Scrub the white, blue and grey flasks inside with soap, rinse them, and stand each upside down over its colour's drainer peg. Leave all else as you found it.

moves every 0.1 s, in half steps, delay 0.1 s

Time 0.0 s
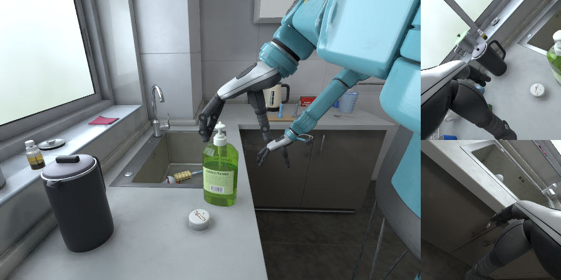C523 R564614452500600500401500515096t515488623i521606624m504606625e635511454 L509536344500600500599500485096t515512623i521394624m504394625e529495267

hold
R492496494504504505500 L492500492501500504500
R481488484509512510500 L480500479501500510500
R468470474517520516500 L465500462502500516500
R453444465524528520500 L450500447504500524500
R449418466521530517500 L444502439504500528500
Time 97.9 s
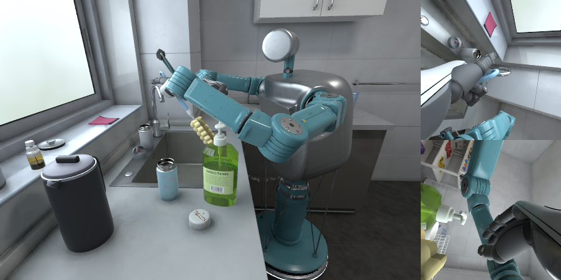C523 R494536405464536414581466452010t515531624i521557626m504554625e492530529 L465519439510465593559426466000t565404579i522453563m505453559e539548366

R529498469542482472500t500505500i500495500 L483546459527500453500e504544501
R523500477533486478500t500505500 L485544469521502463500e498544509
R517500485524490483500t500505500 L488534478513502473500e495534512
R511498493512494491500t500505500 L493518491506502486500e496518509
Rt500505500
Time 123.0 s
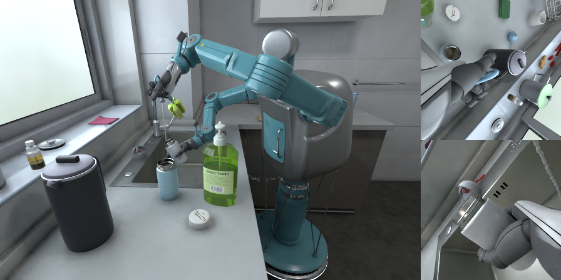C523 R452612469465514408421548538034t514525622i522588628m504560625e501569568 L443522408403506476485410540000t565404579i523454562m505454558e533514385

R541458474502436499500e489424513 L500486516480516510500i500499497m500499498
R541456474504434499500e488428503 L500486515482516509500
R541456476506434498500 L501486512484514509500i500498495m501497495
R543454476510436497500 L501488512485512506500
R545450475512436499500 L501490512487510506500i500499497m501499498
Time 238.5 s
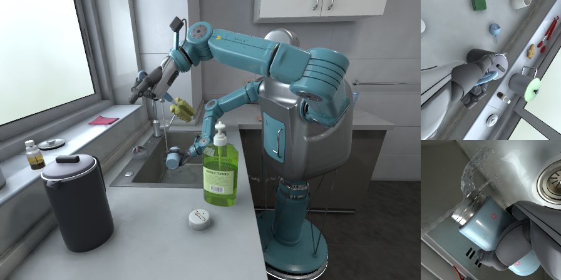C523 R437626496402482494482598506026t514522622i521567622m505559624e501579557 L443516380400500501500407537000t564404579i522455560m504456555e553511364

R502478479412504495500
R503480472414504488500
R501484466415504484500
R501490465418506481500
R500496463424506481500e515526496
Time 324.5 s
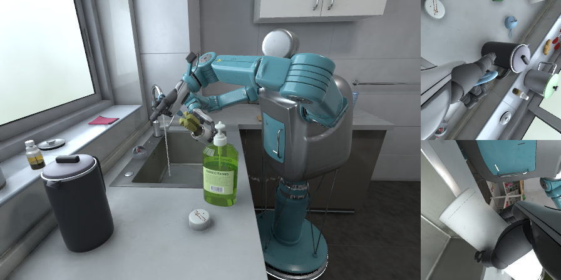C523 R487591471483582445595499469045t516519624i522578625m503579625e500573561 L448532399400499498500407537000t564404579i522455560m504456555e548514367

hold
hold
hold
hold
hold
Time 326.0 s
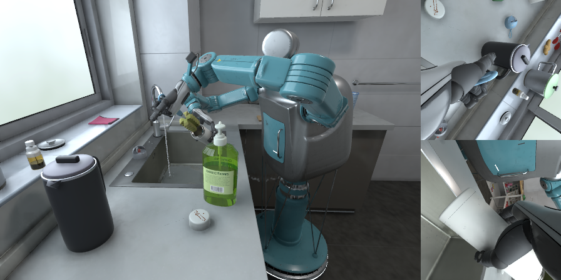C523 R487591471483582445595499469045t516519624i522578625m503579625e500573561 L448532399400499498500407537000t564404579i522455560m504456555e548514367

hold
hold
Rt502536489m502486496
hold
hold
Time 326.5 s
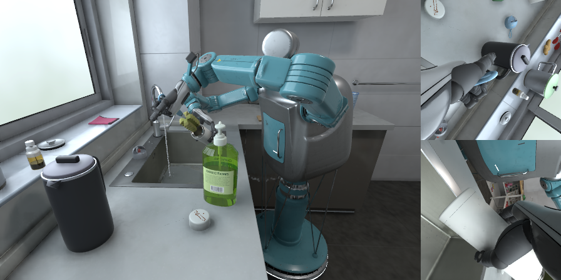C523 R487591471483582445595499469045t516519624i522578625m504579625e500573561 L448532399400499498500407537000t564404579i522455560m504456555e548514367

hold
hold
hold
hold
hold
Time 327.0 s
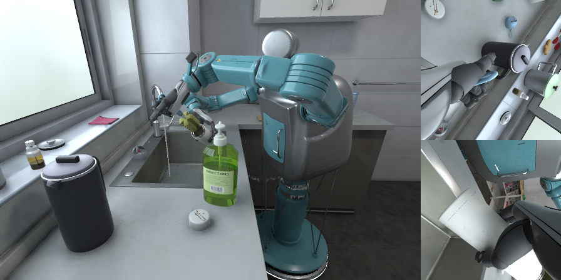C523 R487591471483582445595499469045t515519624i523578625m505579625e500573561 L448532399400499498500407537000t564404579i522455560m504456555e549514367

hold
hold
hold
hold
hold
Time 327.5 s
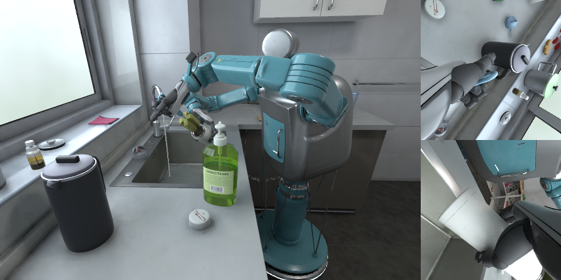C523 R487591471483582445595499469045t515519624i523578625m505579625e500573561 L448532399400499498500407537000t564404579i522455560m504456555e548514367

hold
Rt504536489i497474493
hold
hold
hold
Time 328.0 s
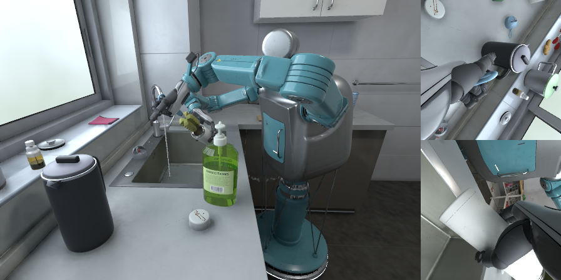C523 R487591471483582445595499469045t515519624i521578625m505579625e500573561 L448532399400499498500407537000t564404579i522455560m504456555e548514367

hold
hold
hold
hold
hold
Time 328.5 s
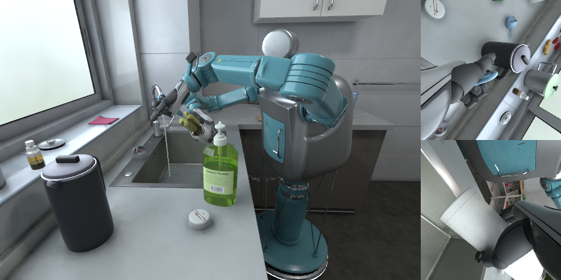C523 R487591471483582445595499469044t515519624i520578625m505579625e500573561 L448532399400499498500407537000t564404579i522455560m504456555e548514367

hold
hold
hold
hold
hold
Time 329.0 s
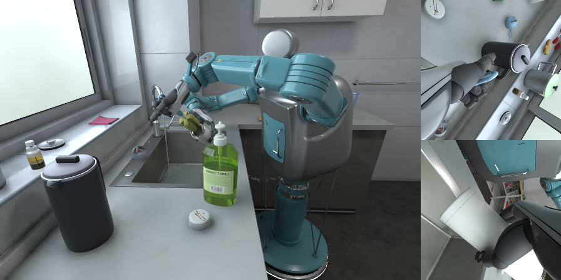C523 R487591471483582445595499469044t515519624i520578625m505579625e500573561 L448532399400499498500407537000t564404579i522455560m504456555e548514367

hold
hold
hold
hold
hold
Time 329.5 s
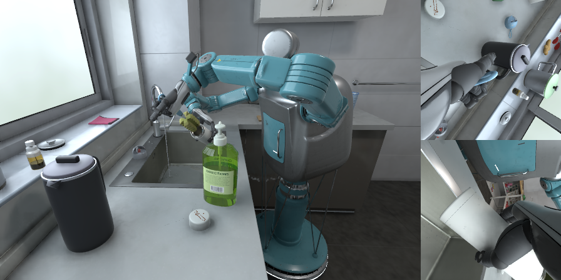C523 R487591471483582445595499469044t515519624i520578625m505579625e500573561 L448532399400499498500407537000t564404579i522455560m504456555e548514367

hold
hold
hold
hold
hold
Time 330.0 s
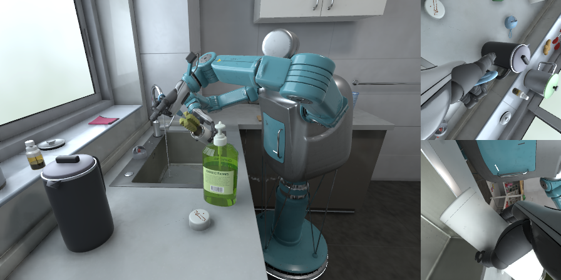C523 R487591471483582445595499469044t515519624i520578625m505579625e500573561 L448532399400499498500407537000t564404579i522455560m504456555e548514367

hold
hold
hold
hold
hold
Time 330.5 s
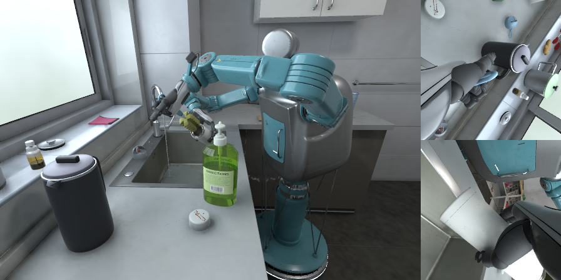C523 R487591471483582445595499469044t515519624i520578625m505579625e500573561 L448532399400499498500407537000t564404579i522455560m504456555e548514367

hold
hold
hold
hold
hold
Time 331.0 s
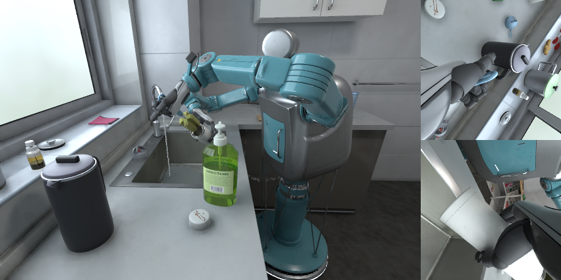C523 R487591471483582445595499469044t515519624i520578625m505579625e500573561 L448532399400499498500407537000t564404579i522455560m504456555e548514367

hold
hold
hold
hold
hold
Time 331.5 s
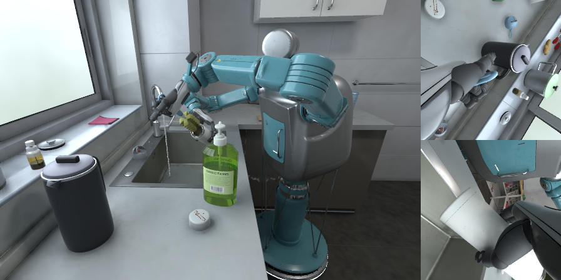C523 R487591471483582445595499469044t515519624i520578625m505579625e500573561 L448532399400499498500407537000t564404579i522455560m504456555e548514367

hold
hold
hold
hold
hold
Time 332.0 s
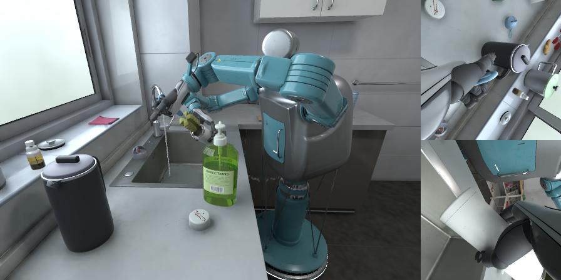C523 R487591471483582445595499469044t515519624i520578625m505579625e500573561 L448532399400499498500407537000t564404579i522455560m504456555e548514367

hold
hold
hold
hold
hold
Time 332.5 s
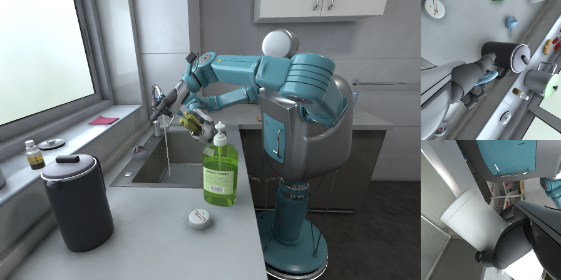C523 R487591471483582445595499469044t515519624i520578625m505579625e500573561 L448532399400499498500407537000t564404579i522455560m504456555e548514367

hold
Rt505536489i500474494m499486496
hold
hold
hold
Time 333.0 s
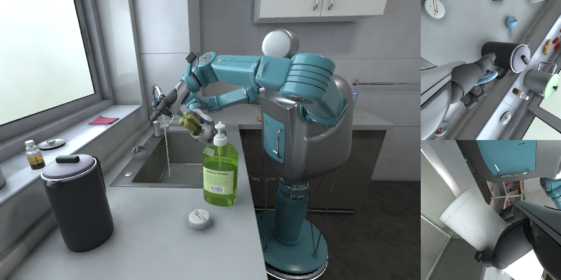C523 R487591471483582445595499469044t516519624i521578625m504578625e500573561 L448532399400499498500407537000t564404579i522455560m504456555e548514367

hold
hold
hold
hold
hold
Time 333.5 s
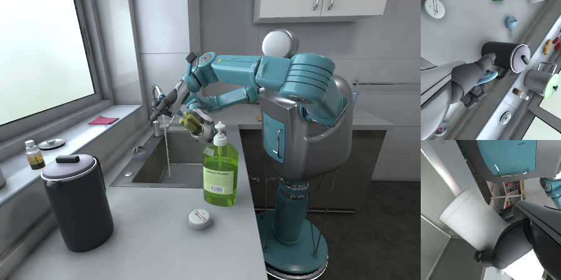C523 R487591471483582445595499469044t516519624i521577625m504578625e500573561 L448532399400499498500407537000t564404579i522455560m504456555e548514367

hold
hold
hold
Rt502536489
hold
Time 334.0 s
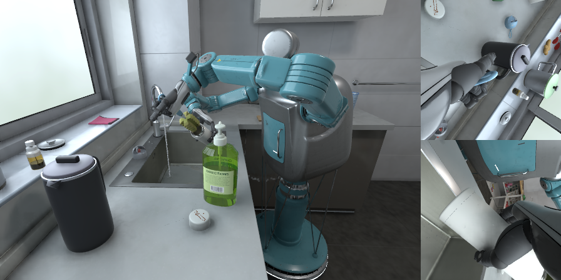C523 R487591471483582445595499469044t516519624i521577625m504578625e500573561 L448532399400499498500407537000t564404579i522455560m504456555e548514367

hold
hold
hold
hold
hold
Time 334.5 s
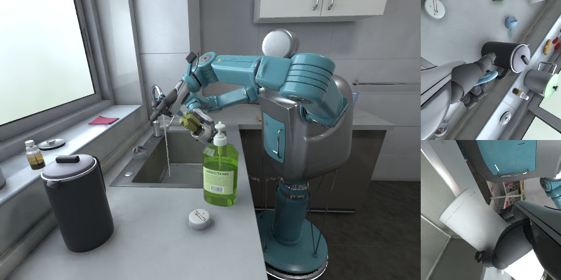C523 R487591471483582445595499469044t515519624i521577625m504578625e500573561 L448532399400499498500407537000t564404579i522455560m504456555e548514367

hold
hold
hold
hold
hold
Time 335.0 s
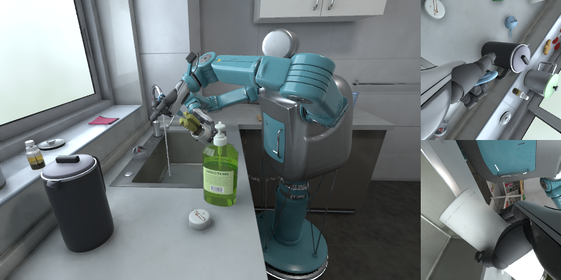C523 R487591471483582445595499469044t515519624i521577625m504578625e500573561 L448532399400499498500407537000t564404579i522455560m504456555e548514367

hold
hold
hold
hold
hold
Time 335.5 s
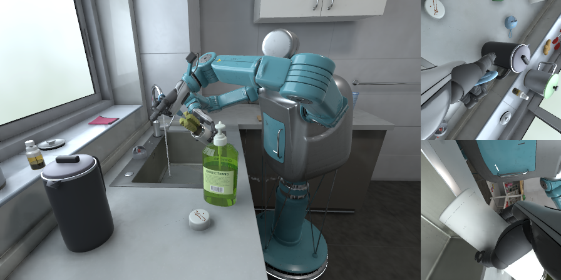C523 R487591471483582445595499469044t515519624i521577625m504578625e500573561 L448532399400499498500407537000t564404579i522455560m504456555e548514367

hold
hold
hold
hold
hold
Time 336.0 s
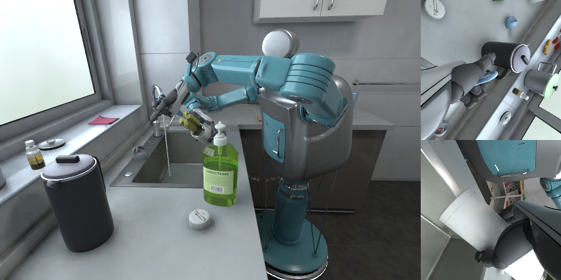C523 R487591471483582445595499469044t515519624i521577625m504578625e500573561 L448532399400499498500407537000t564404579i522455560m504456555e548514367

hold
hold
hold
hold
hold
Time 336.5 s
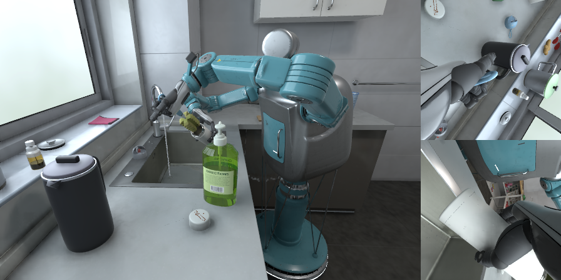C523 R487591471483582445595499469044t515519624i521577625m504578625e500573561 L448532399400499498500407537000t564404579i522455560m504456555e548514367

hold
hold
hold
hold
hold
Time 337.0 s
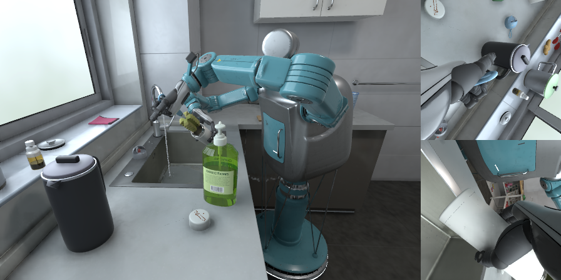C523 R487591471483582445595499469044t515519624i521577625m504578625e500573561 L448532399400499498500407537000t564404579i522455560m504456555e548514367

hold
hold
hold
L503522495506500498500
L506542492510498497500
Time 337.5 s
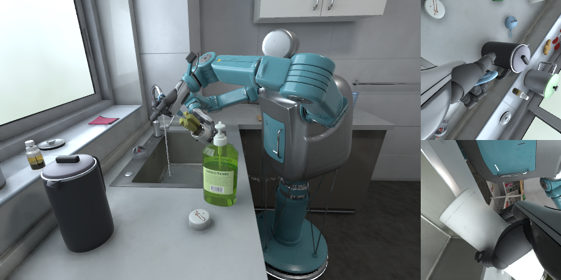C523 R487591471483582445595499469044t515519624i521577625m504578625e500573561 L448532399400499498500407537000t564404579i522455560m504456555e548514367

L507540502508498498500
L507526519504500499500
L510520528
L511520532
L511526539
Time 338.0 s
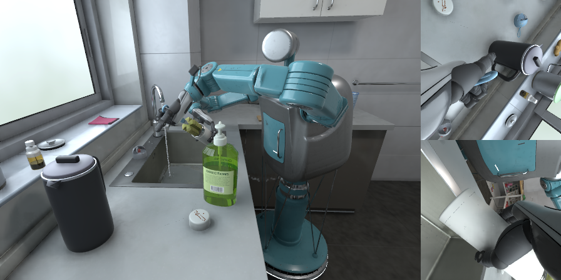C523 R487591471483582445595499469044t515519624i521577625m504578625e500573561 L450541402400500497499405532000t564404579i522455560m504456555e548517366

L513532548
L517540562
L522546571e467500532
L523550577e460502542
L524552580e457504547
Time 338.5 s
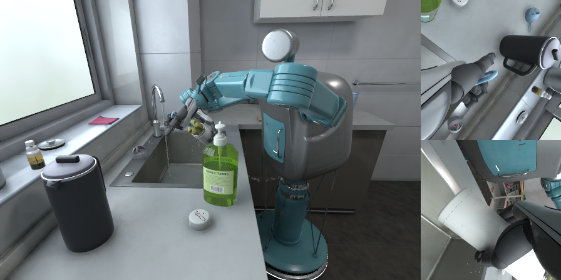C523 R487591471483582446595499469044t516519624i522577625m504578625e500573561 L453549415400500497499405532000t565404579i522455560m505456555e541518371

L525554582e453510554
L524554579
L522548573i501498495m501496497
Rt502535489m501487496 L520542567i500499497m501498498
L516532550501498502500
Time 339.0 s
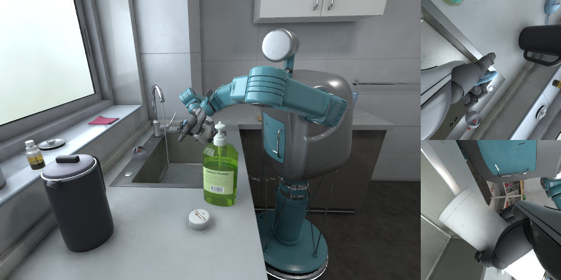C523 R487591471483582445595499469044t516519624i522577625m504578625e500573561 L459563435400500497499405532000t565404579i523455560m505456555e530521385

R500498500501504504500 L511520526500492500500i500497495m501495496
R500498500507518527500 L507520504491478475500
R500498500513532546500 L504522493483470453500
R502496499510524537500 L503516497487480460500
R502494499503508510500 L501506502498498484500
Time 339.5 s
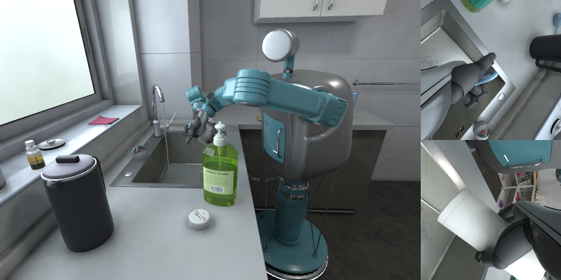C523 R486591471463580453589517458043t515519624i522577625m504578624e500571564 L462570440402515484480409538000t565404579i522456560m505457555e524522397

R499498498493484475500 L496494507512518520500
R498498499484466448500 L494482516523534547500
R499498498480458435500 L501474518528538563500
R499498496481458437500 L506472515524534566500
R501498496486472458500 L509480510512522544500
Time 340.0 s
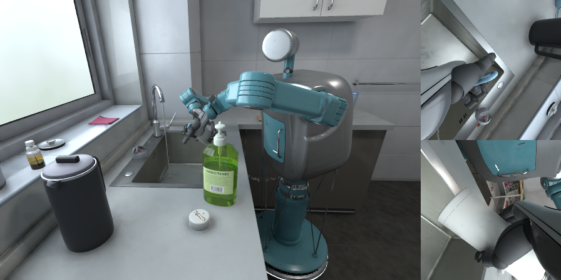C523 R487591471490582444596492472043t515519624i522577625m504577624e500573560 L461567443400494501506405529000t565404579i522456560m505457555e527524389

R501496498494492487500 L507490504500504516500
R502496499507516525500 L501506496488482480500
R500496500516534552500 L495522491480468450500
R501496502519542563500 L498528486478462434500
R501496502517540562500 L503530487481462433500
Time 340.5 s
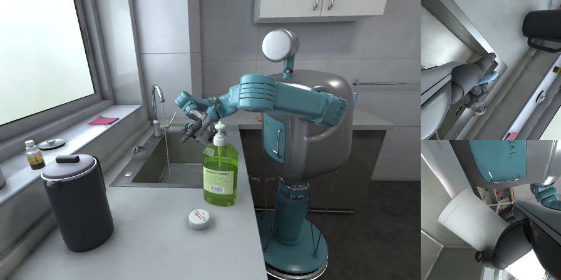C523 R487591471489582444596493472043t515519624i522577625m504577624e500574559 L462566443400492500507406533000t565404579i522455560m505457555e526524390

R500494500511524539500 L504520491494476454500
R500494500503506510500 L501510498506492484500
R499498498493484475500 L499492504515512523500
R499500498486466448500 L499478513519526555500
R499500498480456433500 L502468516519534569500
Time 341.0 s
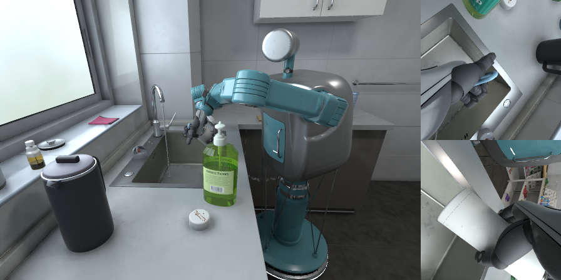C523 R486591471463580453589517458043t515519624i522577625m504577624e500570564 L462571441402517487480409535000t565404579i522456560m505457555e524523395

R499498496480458435500 L507468517516536566500
R501496496486474458500 L506478515507526542500
R501496498494492487500 L503494510497510513500
R502496501506514523500 L498510499489488476500
R502498501516532552500e505472557 L495526489483470447500
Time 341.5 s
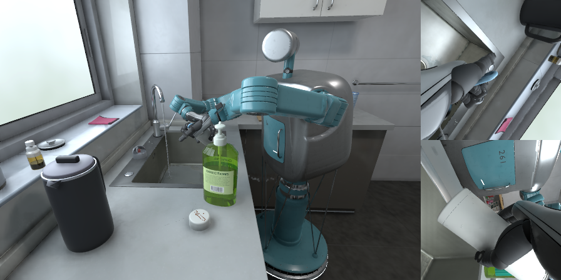C523 R488591470510579439595475483043t515519624i522577625m504577624e499575554 L462563445404476511526407526000t565404579i522455560m505457555e527526386

R502496501517542564500 L498532484483462432500
R500496500517540562500 L503532482488460433500
R499494498511524539500 L507520488497470457500
R499494498503506510500 L505506496503486489500
R500498500493484475500 L502486506507508527500
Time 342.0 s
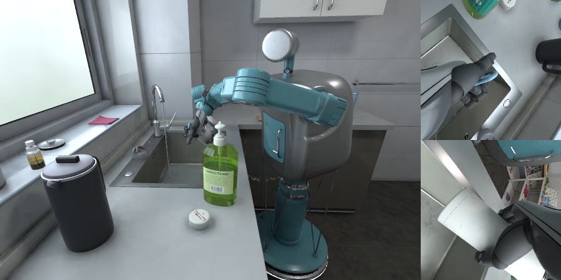C523 R486591471456578456586523455043t515519624i522577625m504577624e500568565 L462572440404523483472411536000t565404579i522456560m505456555e524522397

R500500500485466446500 L498472515512526557500
R499500498480456433500 L500468521513540569500
R501498496478458435500 L504470522513544563500
R501496496486472458500 L504482515508532537500
R501496498494492487500 L502496508504514507500
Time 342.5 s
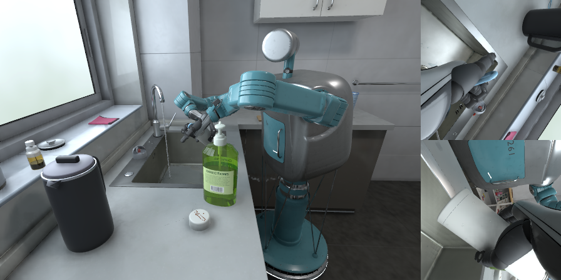C523 R487591471503580440596481480043t515519624i522577625m504577624e499574557 L462564444402481507520406528000t565404579i522455560m505457555e527524388

R502496499506516523500 L497514497496488472500
R502498501516534552500 L496528485490466447500
R501496502519540563500 L501530481486454435500
R500496500517538562500 L507528481487454437500
R501494498509524539500 L507518488493470458500
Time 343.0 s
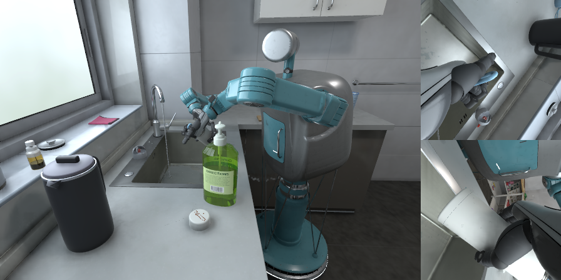C523 R486591471475582449593506464043t515519624i522577625m504577624e500571563 L461569442400507494492406533000t565404579i522456560m505456555e526521393

R501494498502510514500
hold
hold
hold
hold
